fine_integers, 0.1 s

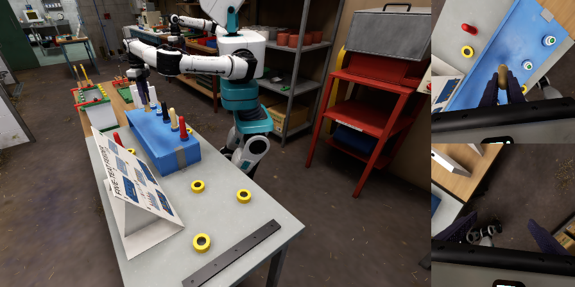R 399 -442 275, 0 0 -100, -50 -87 0, 128. L 522 118 226, 0 0 -100, -25 -97 0, 22. Base. Camera 199 1127 643, -1 -82 -57, -100 5 -4
39905,-44174,27508,-30344,8093,-66,12800,52161,11756,22559,-31134,3988,-15,2170,0,0,0

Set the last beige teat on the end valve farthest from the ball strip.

39901,-44138,27530,-30363,8089,-59,12800,52151,11797,22587,-31139,3981,-49,1975,0,0,-1098
